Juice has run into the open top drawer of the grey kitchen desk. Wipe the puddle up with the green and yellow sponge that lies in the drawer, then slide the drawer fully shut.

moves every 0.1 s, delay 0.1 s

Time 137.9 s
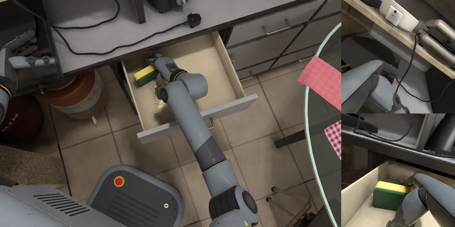C576 R480731344457590501471486595096t517487622i529606623m506607624r487540567e533670238 L411669338570540559570476433096t517513622i529394624m506393625r482393621e373664209

hold
hold
R500500500500499500500t500505501i500495501m500494500
R499500500501499500500t500511502i499490501m500488500
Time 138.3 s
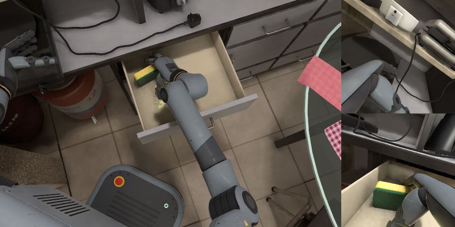C576 R480731344457590500471486595096t517487622i529606624m506607624r487540567e533670238 L411669338570540559570476433096t517513622i529394624m506393625r482393621e373664209

R499499501501499500500t500513502i499488501m500488500
R499499500501499500500t500512501i499488500m500488500
R500500500502498500500i499488500m500488500
R500501500i499489500m500488500
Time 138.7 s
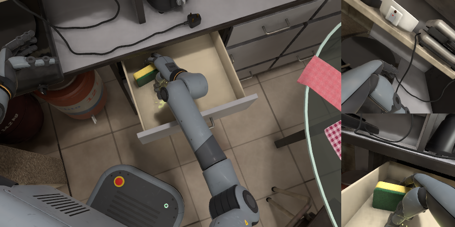C576 R480731344457590501469484594075t517500624i528591625m506592624r487540567e533669238 L411669338570540559570476433096t517513622i529394624m506393625r482393621e373664209

R499500501501499501500i499488500m500488500
R499499501502499501500t500502498i499488500m500488500
R500499500502499500500t500508499i499488500m500488500
R500499500501499500500t500510500i499488500m500488500
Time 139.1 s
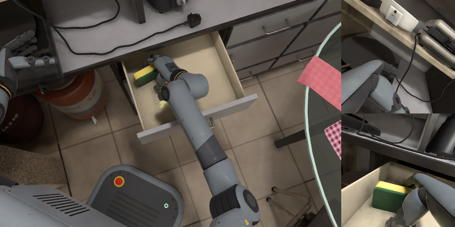C576 R479731344456590503468481593056t517504624i526576625m506577624r487540567e533669238 L411669338570540559570476433096t517513622i529394624m506393625r482393621e373664209

R499500500501498500500t500511500i499494500m500490500
R499500501502498500500t500512500i499494500m500495500
Rt500511500m500497500
R500499500501499501500t500511500
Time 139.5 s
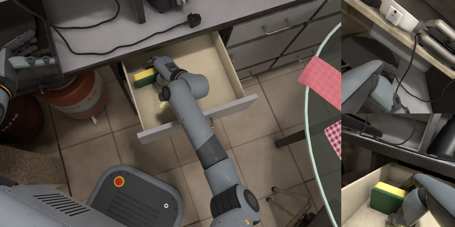C576 R479731345456590504466479592033t517518624i525567625m506567625r487540567e533669239 L411669338570540559570476433096t517513622i529394624m506393625r482393621e373664209

Rt500502500i500497500m500498500
Rt500506499i499494499m500494499r500501498
Rt501510498i499491498m500491498r500500497
Rt501512498i499491498r500500497
